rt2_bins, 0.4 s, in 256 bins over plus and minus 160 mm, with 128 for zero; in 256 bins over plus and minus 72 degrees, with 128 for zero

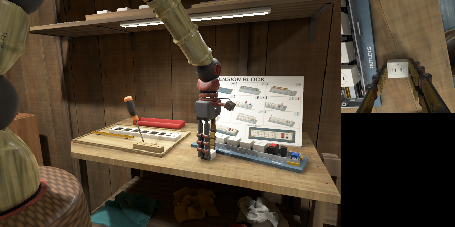R 617 -129 830, 1 -1 -100, -100 -3 -1, 45. Base. Camera -48 -530 1130, 74 64 -21, 65 -76 -2

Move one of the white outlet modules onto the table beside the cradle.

0 128 128 128 128 128 128 140 128 128 128
